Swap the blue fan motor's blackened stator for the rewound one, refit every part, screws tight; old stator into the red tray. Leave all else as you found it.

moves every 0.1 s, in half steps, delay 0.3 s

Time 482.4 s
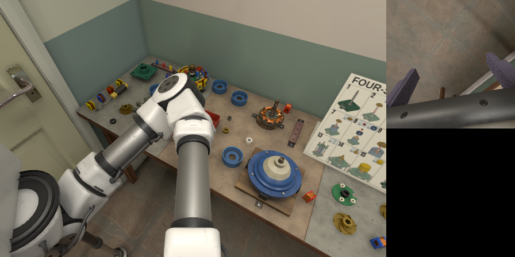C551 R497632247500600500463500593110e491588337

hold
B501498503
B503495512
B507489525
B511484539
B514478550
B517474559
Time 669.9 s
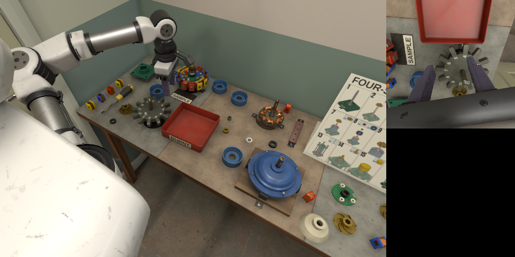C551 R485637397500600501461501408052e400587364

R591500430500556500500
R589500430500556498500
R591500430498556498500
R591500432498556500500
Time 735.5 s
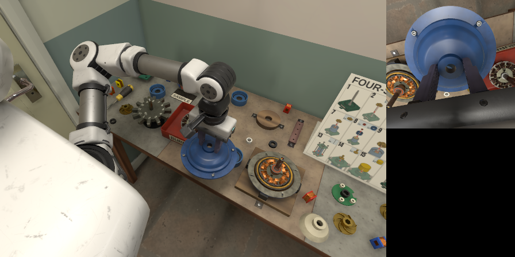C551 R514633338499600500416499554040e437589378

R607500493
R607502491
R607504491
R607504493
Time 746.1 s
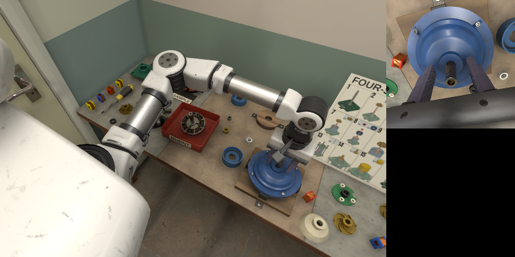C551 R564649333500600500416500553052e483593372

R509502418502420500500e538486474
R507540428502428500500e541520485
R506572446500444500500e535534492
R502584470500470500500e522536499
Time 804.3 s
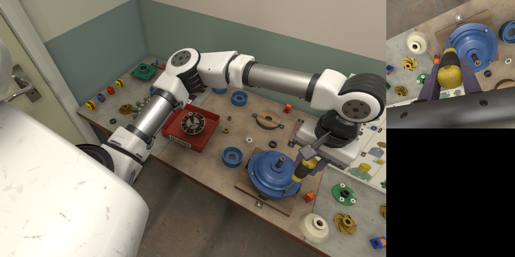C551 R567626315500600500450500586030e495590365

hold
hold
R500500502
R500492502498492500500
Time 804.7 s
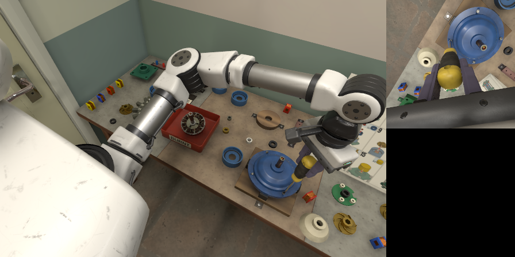C551 R567626314500600500471500596030e495590365

R500490502500452500500
R500492502502410500500
R500496504502386500500
R498498504500382500500
R498498502500380500500
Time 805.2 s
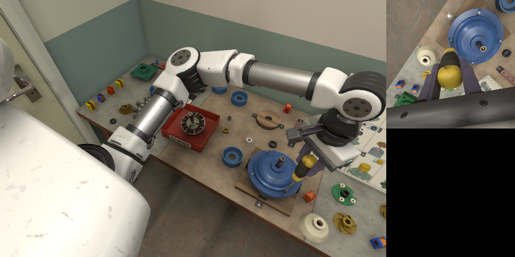C551 R567625315500600500442500581030e494587364

R496500502500380500500e490482497
R498500500502380500500
R496500500502382500500e498502502
R498498500502382500500
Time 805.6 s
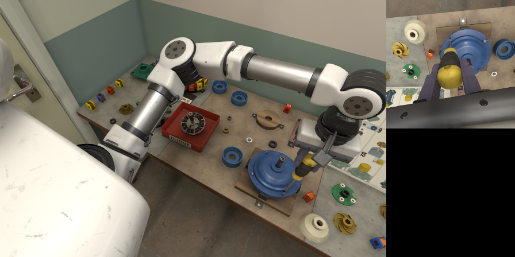C551 R567625315500600500402500520030e491581363

R498500500500380500500e502510504
R498500500500380500500
R498502496500380500500e502508504
R498500498502380500500e500498500
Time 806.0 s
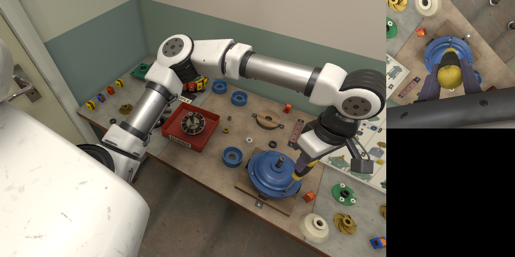C551 R566625315500600500420500439030e490580363

R498500496502380500500e504508502
R498498498502380500500
R500500496500380500500e504506500
R502500498502380500500
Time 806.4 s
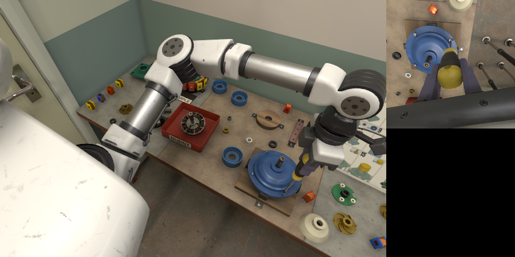C551 R566625315500600500505500400030e490580363

R502502498500382502500e506508500
R502498498502382500500e502498498
R502500498502380500500e506508500
R502500498502380500500e502496496
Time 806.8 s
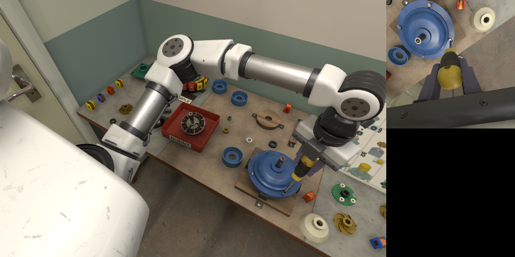C551 R566625314500600500579500438030e491580363

R502502498500388500500
R502508500500428500500
R500514500500478500500
R498514500500542500500
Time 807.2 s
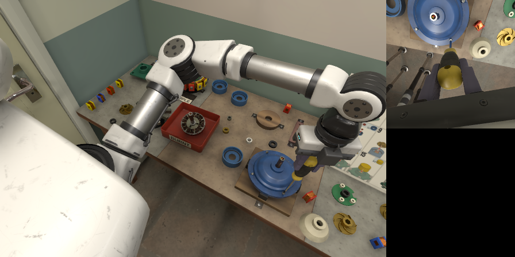C551 R567625314500600500599500517030e491579362

R498506500498592500500
R498506502498616502500
R498506502498620502500
R498506502498622502500
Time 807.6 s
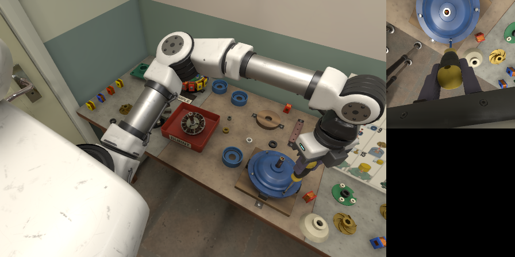C551 R566626314500600500600500498030e491581363

R498506502498622500500
R498508504498622502500
R498508504498622502500e506524506
R500508504498622502500e500506502
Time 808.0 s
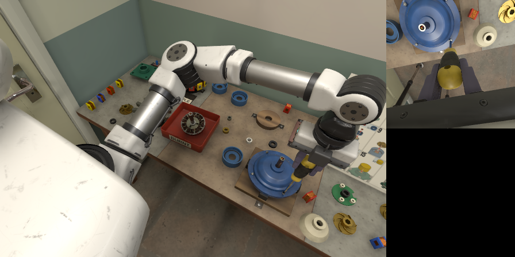C551 R566626314500600500564500423030e493588365

R500508504498622502500e500508502
R500508504498622502500e498498500
R502508502498622502500e500504502
R502508502498620502500e502504500
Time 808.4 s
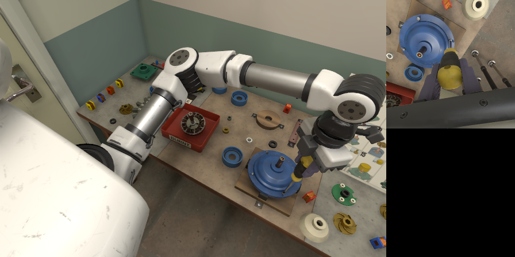C551 R566626315501600500484500401030e494590366

R502508502498622502500e502502500
R502508502498622502500
R502508500498622502500e502502500
R502508500500622502500e504504498
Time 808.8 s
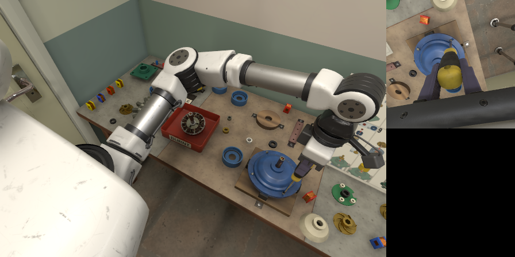C551 R566626315500600500421500438030e493589365

R502508500498622502500e504504498
R502508500498622502500e502500498
R502508498498622502500e504508500
R500508496500622500500e504502498
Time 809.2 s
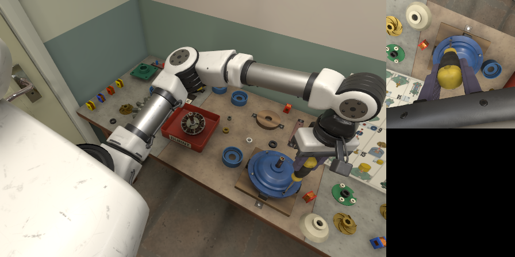C551 R567626315500600500404500530030e494590365

R500508496500614500500e502500498
R500508498500574500500e500502500
Re502504500
hold
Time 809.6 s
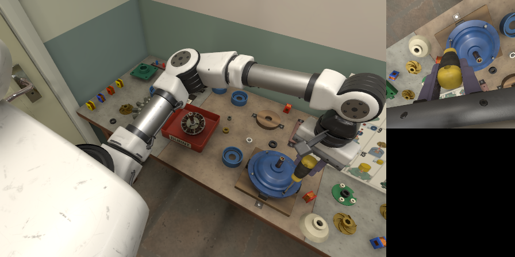C551 R567626315500600500450500587030e494590365

R500508502500502502500
hold
hold
R500500500
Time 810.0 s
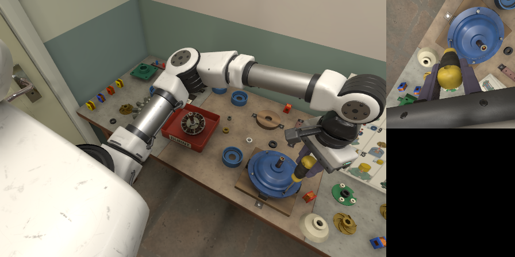C551 R567626314500600500470500595030e495590365

R500492500500494500500
R500490502500454500500
R500492504500410500500
R500496504502386500500
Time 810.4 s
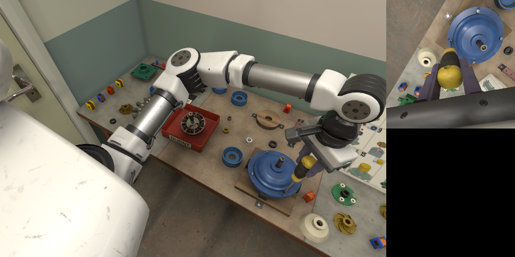C551 R567626315500600500470500595030e495589365

R498498502502380500500
R498498502500380500500
R498500502500380500500e490484499
R498500502500380500500
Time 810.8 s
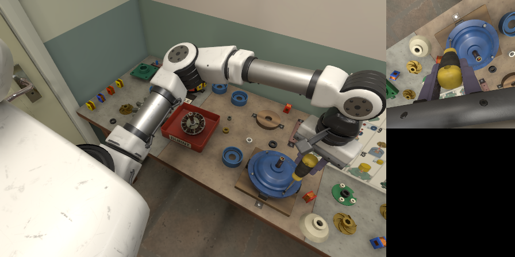C551 R567625315500600500419500559030e492583363

R496500500502382500500e498502502
R496500500502382500500e496500502
R498500498500380500500e500508504
R498500500500380500500e498496500
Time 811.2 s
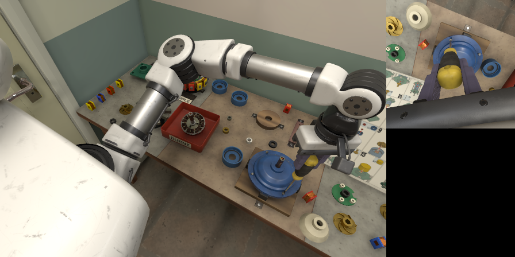C551 R567625315500600500406500467030e490580363

R498500498502380500500e502506502
R498500498502380500500
R498500496502380500500e502504500
R498498498502380500500e500500500
